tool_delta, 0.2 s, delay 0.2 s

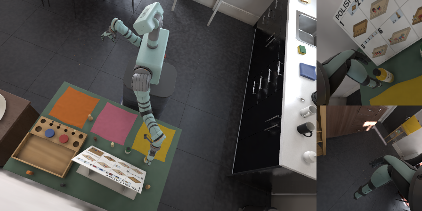R -171 1293 1155, 15 99 -3, -97 16 18, 81, tips 13 -10 103, 18 89 104, 3 90 105. L 181 1294 221, -1 100 0, 20 0 98, 62, tips 13 -2 105, 18 -77 105, 3 -77 105. Base. Camera 2214, 17 89 42, 98 -19 0

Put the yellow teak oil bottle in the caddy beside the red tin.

R500500500 L500500510500499500501t500500500m500500500
